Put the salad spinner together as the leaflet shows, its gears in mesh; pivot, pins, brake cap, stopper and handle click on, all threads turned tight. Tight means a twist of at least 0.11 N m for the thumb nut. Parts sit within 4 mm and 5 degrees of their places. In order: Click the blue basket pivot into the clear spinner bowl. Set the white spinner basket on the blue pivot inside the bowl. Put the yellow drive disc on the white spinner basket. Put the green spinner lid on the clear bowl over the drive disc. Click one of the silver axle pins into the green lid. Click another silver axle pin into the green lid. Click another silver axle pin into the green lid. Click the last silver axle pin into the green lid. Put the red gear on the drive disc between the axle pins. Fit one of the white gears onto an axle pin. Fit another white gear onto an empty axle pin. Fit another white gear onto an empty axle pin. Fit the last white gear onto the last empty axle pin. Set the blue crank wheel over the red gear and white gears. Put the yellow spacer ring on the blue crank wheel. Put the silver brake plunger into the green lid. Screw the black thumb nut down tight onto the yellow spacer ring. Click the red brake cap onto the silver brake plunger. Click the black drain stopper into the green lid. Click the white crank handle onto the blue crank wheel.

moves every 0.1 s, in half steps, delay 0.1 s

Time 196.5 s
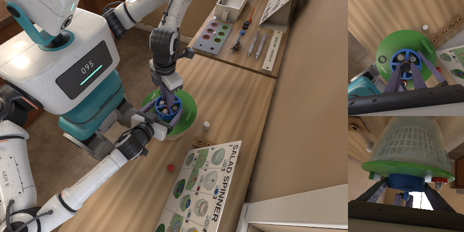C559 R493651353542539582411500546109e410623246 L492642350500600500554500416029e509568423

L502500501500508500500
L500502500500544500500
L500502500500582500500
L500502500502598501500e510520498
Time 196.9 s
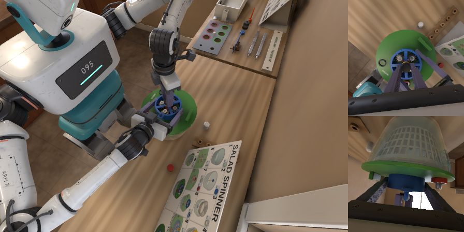C559 R493651353542539582411500546109e409623246 L492642350501600500533500406029e510569423

L502502501502602501500
L502502501500602500500
L500502500500602500500e507518499
L500502500502602501500
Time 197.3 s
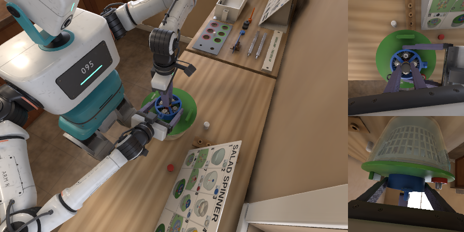C559 R493651353542539582411500546109e409623246 L492642351501600500457500410029e512574423

L501502498502600501500
L500502500500600500500e505516498
L500502500499602502500
L500502500499602502500
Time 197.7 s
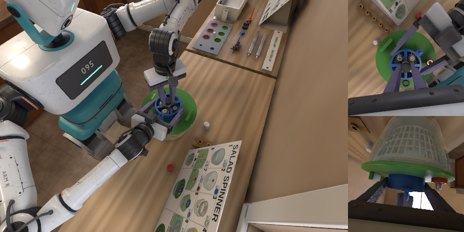C559 R493651353542539582411500546109e409623246 L492642351500600500403500475029e514579423

L500502500500602500500e505516498
L500502500500602500500
L500502500500602500500
L500502500500600500500e503514497
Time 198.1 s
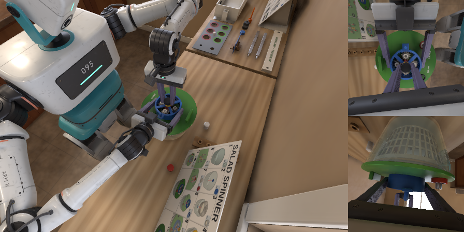C559 R493651353542539582411500546109e409623246 L492642351500600500409500542029e515582422

L500502500502600501500
L500502500502602501500
L500502500500602500500e503514497
L500502500499602502500
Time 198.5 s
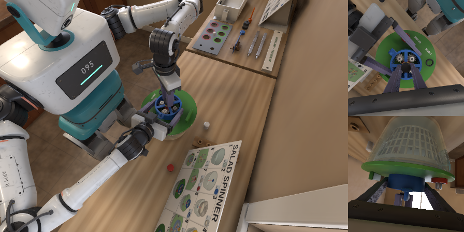C559 R493651353542539582411500546109e409623246 L492642351501600500474500597029e516586421

L500502500499602502500
L500502500500602500500
L500502500500602500500e501510494
L500502500502600501500
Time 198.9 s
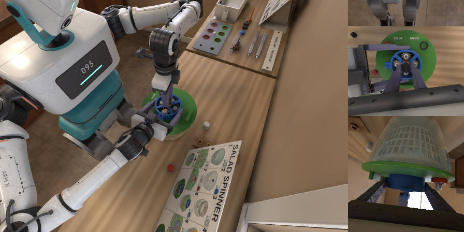C559 R493651353542539582411500546109e409623246 L492642351500600500542500591029e516589420

L500502500500600500500
L500502500500602500500
L500502500500602500500e502512496
L500502500501602503500
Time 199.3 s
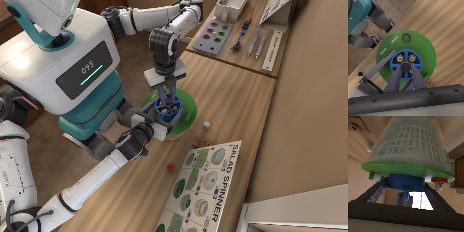C559 R493651353542539582411500546109e409623246 L492642351501600500596499526029e517593419

L500502500502594501500
L500502500500558500500
L500502500499520502500
hold
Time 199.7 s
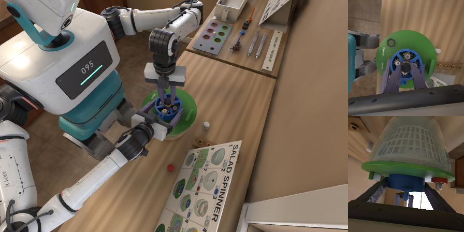C559 R493651353542539582411500546109e409623246 L492642351500600500598500481029e517595418

hold
L500502500500500500509
hold
hold
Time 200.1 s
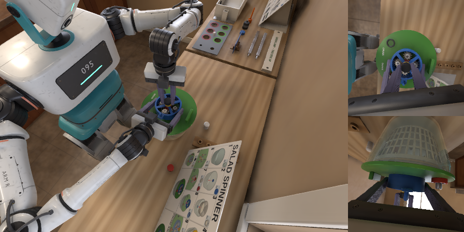C559 R493651353542539582411500546109e409623246 L492642351500600500598499481029e517595419

hold
hold
hold
L503500499500492500500e499492502
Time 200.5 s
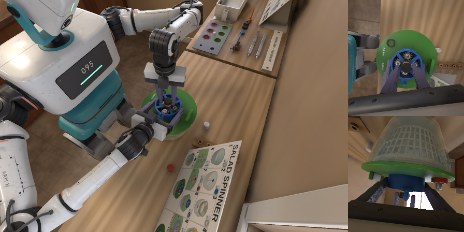C559 R493651353542539582411500546109e409623246 L492643351500600500598500481038e517595419

L503500499500456500500e498486504
L502500501500418500500
L502500501500402500500
L500500500500398500500
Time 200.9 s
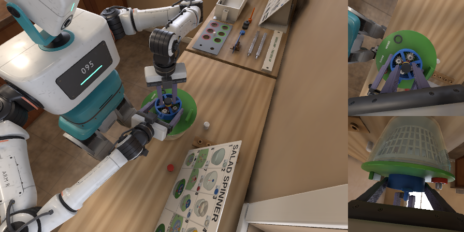C559 R493651353542539582411500546109e409623246 L492643351500600500597500523038e517593419

L500502500500398500500e498482505
L503502499500398500500
L503500499500398500500
L500500500500400500500
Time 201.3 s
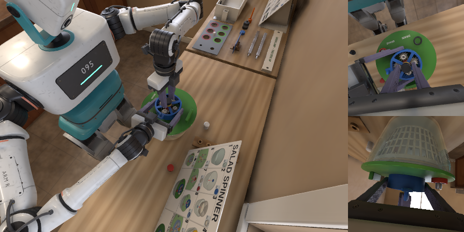C559 R493651353542539582411500546109e409623246 L492643350500600500544500590038e516590420

L500500500500400500500e498484505
L502500501500398500500
L503500499500398500500
L502500501500398500500e496484505
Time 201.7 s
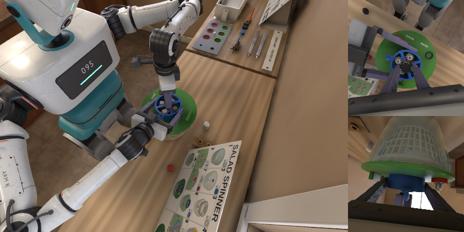C559 R493651353542538582411500546109e409623246 L492643351500600500477500597038e516587421

L500500500500398500500
L500500500500400500500
L501502498500400500500e496480505
L503502499500398500500
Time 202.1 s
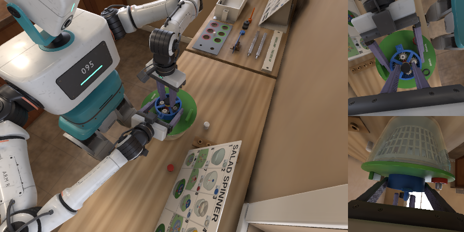C559 R493651353542539582411500546109e409623246 L492643350500600500411500545038e515582422

L502500501500398500500
L500500500500398500500
L500500500500398500500e494480504
L500500500500400500500
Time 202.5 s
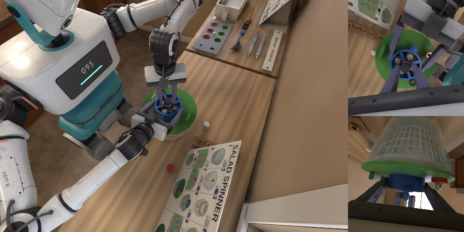C559 R493651353542538582411500546109e409623246 L492643350501600500405501468038e514579422

L502500501499400502500
L502502501499398502500e493482506
L503502499500398500500
L501500498500400500500
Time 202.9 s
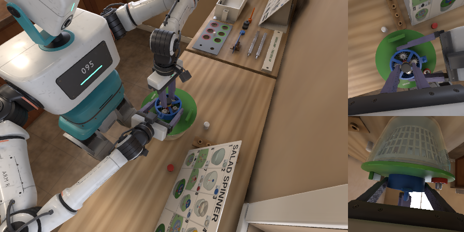C559 R493651353542538582411500546109e409623246 L492643351500600500447500415038e513576423

L500500500500398500500e491478500
L500500500500398500500
L501500498500400500500
L502502501500406500500e490480502
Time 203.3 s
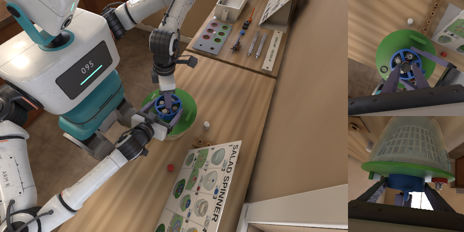C559 R493651353542538582411500546109e409623246 L492643350500600500531500405038e511570423

L502500501500442500500
L500500500500480500500
hold
L502500501500502500497
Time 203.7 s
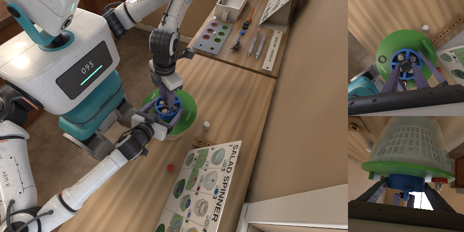C559 R493651353542538582411500546109e409623246 L492643351500600500555500416038e510568423

L502500501
hold
L501502498499500502497
hold
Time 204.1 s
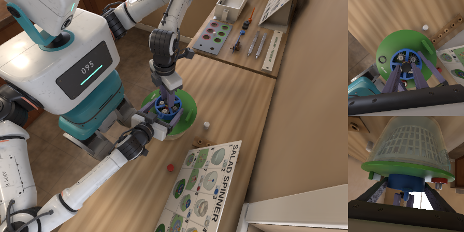C559 R493651353542539582411500546109e409623246 L492643351500600500554500416032e510568423

L502500501500500500497
hold
L500500500500500500497
hold
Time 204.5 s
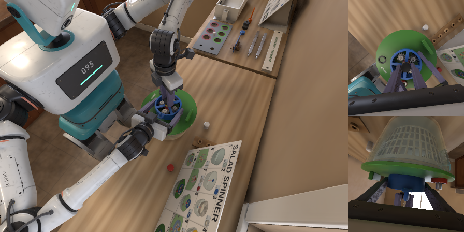C559 R493651353542539582411500546109e409623246 L492643351500600500554500416029e510569423

hold
L501500498500506500500
L503500499500544500500
L502500501500582500500
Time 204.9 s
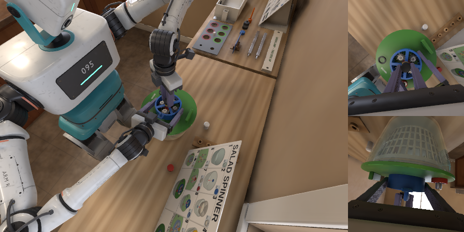C559 R493651353542539582411500545109e409623246 L492643350500600500548500413029e510569423

L502500501500598500500e509518500
L500500500500602500500
L500500500500602500500
L500500500500602500500e505516498
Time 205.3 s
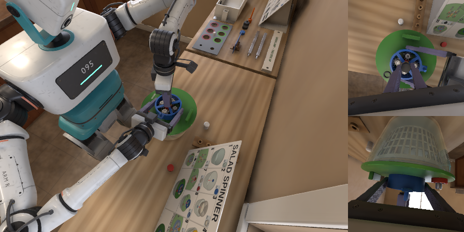C559 R493651353542539582411500545109e409623247 L492643351500600500476500403029e512573423

L500500500500600500500
L501500498500600500500
L501500498502602501500
L501500498502602501500e506516496
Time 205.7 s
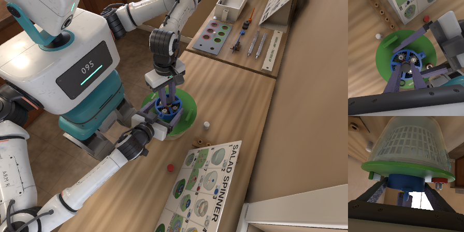C559 R493651353542539582411500545109e409623246 L492643351501600500415501448029e513578423

L499500497499602502500
L498500499499602502500
L498500499499602502500e503514497
L498502499500602500500
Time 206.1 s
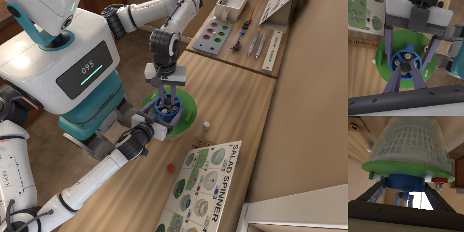C559 R493651353542539582411500545109e409623246 L492643351500600500406500533029e515582422

L498502499500600500500
L498502499499602502500e503516497
L498502499501602503500
L498500499500602500500
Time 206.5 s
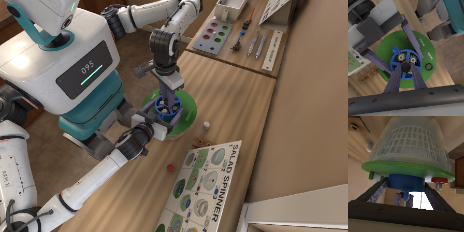C559 R493651353542539582411500546109e409623246 L492643351500600500447500585029e516585422

L498500499499602502500e502512496
L498502499501602503500
L498502499500602500500
L498500499500600500500
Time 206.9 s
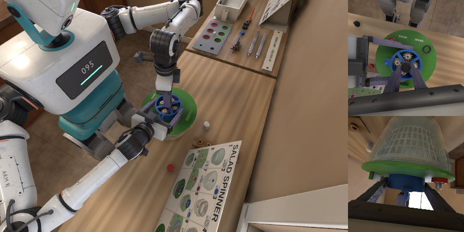C559 R493651353542539582411500545109e410623246 L492643350501600500532500595029e516589420

L497502501501600503500e502510496
L497502501501602503500
L499502502500602500500
L500502500500602500500
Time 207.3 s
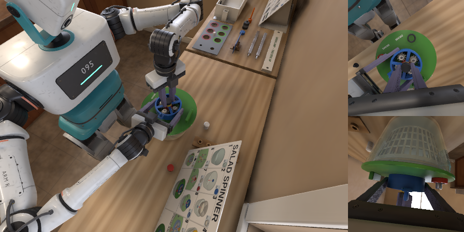C559 R493651353542539582411500546109e410623246 L492643350501600500589500545029e517592420

L500502500502602501500e502510496
L500502500502594501500
L500502500499558502500
L500502500499520502500
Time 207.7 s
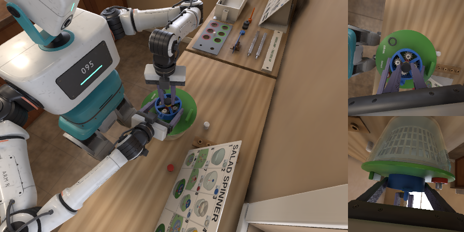C559 R493651353542539582411500546109e410623246 L492643350501600500599499485029e517594419

hold
hold
L500500500502500501509
hold
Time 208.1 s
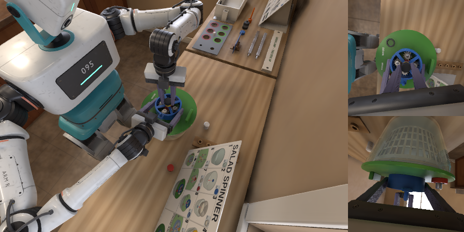C559 R493651353542539582411500546109e410623246 L492643350500600500598500481029e517595419

hold
hold
L502502501500476500500
L502502501500434500500
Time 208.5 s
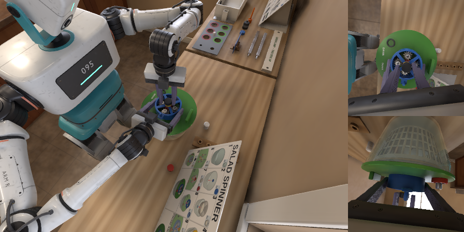C559 R493651353542539582411500546109e410623246 L492643350500600500599500489038e517594419

L502500501500408500500e499484508
L500500500500400500500
L501500498498398499500
L503500499500398500500
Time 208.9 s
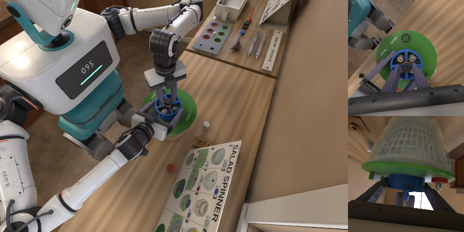C559 R493651353542539582411500546109e409623246 L492643351500600500586500551038e517592419

L502500501500400500500e498484505
L500500500500400500500
L500500500500398500500
L503502499500398500500e497484503
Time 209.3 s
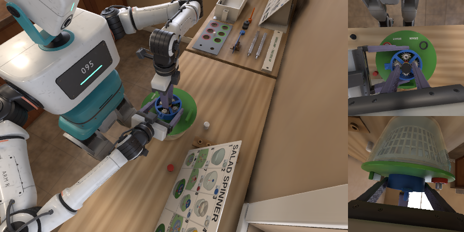C559 R493651353542539582411500546109e409623246 L492643351500600500516500599038e516589421

L501502498500398500500
L500500500500398500500
L502500501500400500500
L502500501500400500500e496482505
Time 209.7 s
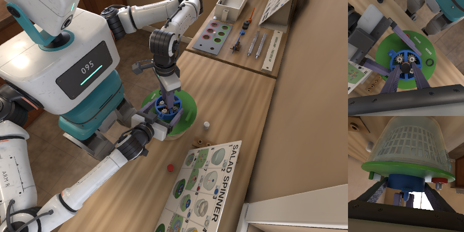C559 R493651353542539582411500546109e409623246 L492643350500600500450500587038e516586421

L500500500500398500500
L500500500500398500500
L503500499500400500500e496482505
L502502501500400500500
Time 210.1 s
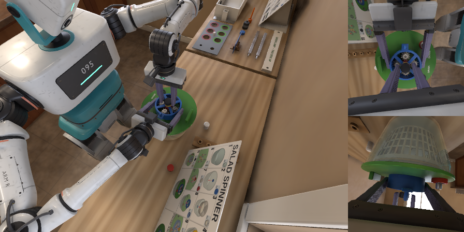C559 R493651353542539582411500546109e409623246 L492643351500600500404500526038e515583422

L500500500500398500500
L500500500499398502500e494482504
L501500498499398502500
L502502501500398500500
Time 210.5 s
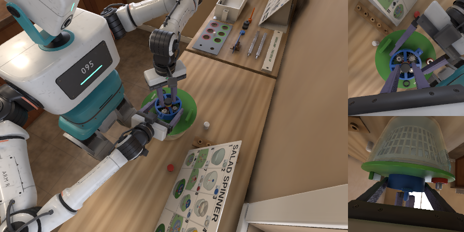C559 R493651353542539582411500546109e409623246 L492643350500600500418500442038e513578423

L502502501500400500500e493480501
L501500498500400500500
L500500500500398500500
L500500500500398500500e490478502
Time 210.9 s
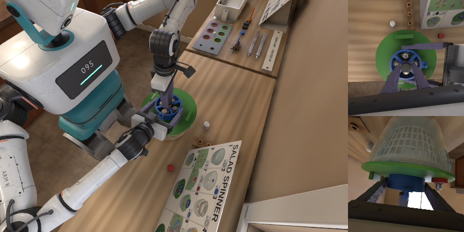C559 R493651353542538582411500546109e409623246 L492643350500600500473500404038e512575423

L502500501499400502500
L503500499500400500500
L502500501500422500500
L501500498500464500500
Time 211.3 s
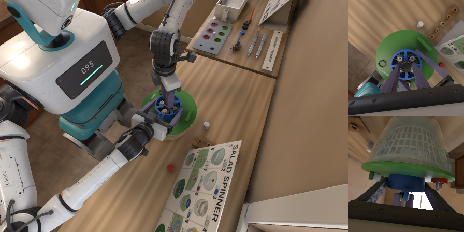C559 R493651353542539582411500546109e409623246 L492643351500600500551500414038e510570423

hold
L500502500500500500500
L500502500500500500497
hold
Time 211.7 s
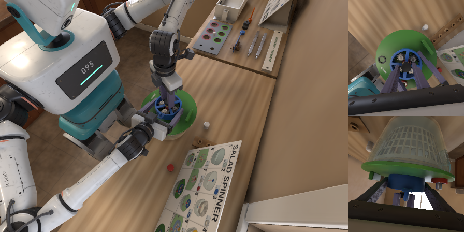C559 R493651353542538582411500546109e409623246 L492643351500600500554500416038e510570423

hold
hold
L502500501500500500497
hold
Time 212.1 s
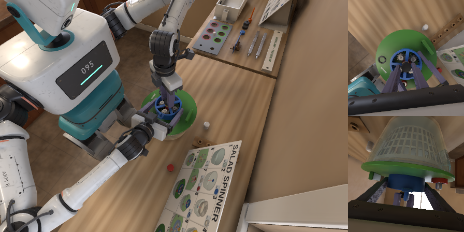C559 R493651353542539582411500546109e409623246 L492643351500600500554500416033e510570423

L502500501500500500497
L501500498
L500500500500500500497
hold
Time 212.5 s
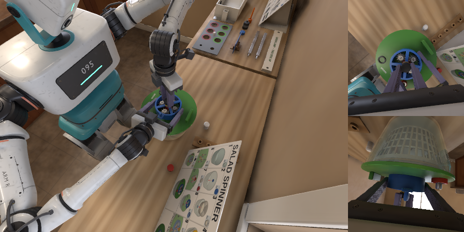C559 R493651353542539582411500546109e409623246 L492643350500600500554500416029e510570423

L500500500499524502500e499500502
L500500500499566502500
L500500500500592500500
L500502500500600500500
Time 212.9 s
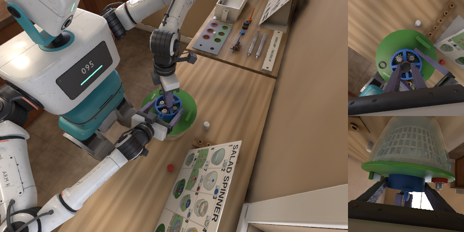C559 R493651353542539582411500545109e409623246 L492643351500600500524500403029e511571423

L500500500500602500500e507516499
L500500500500602500500
L500502500500602500500
L500502500501600503500e506518496
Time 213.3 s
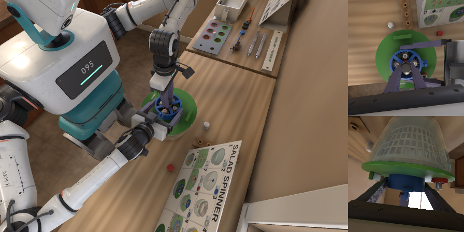C559 R493651353542539582411500545109e409623246 L492643351501600500440500420029e513577423

L501502498501600503500
L501502498500602500500
L500502500500602500500
L498502499499602502500e504514500
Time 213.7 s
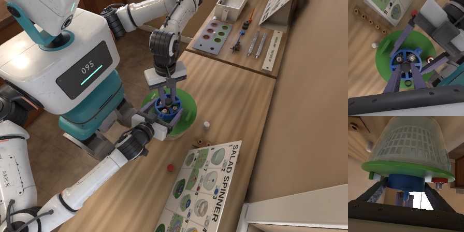C559 R493651353542539582411500545109e409623246 L492643351501600500403501475029e514579422

L499502497499602502500
L498502499499602502500
L498502499499602502500
L498502499499600502500e502512496
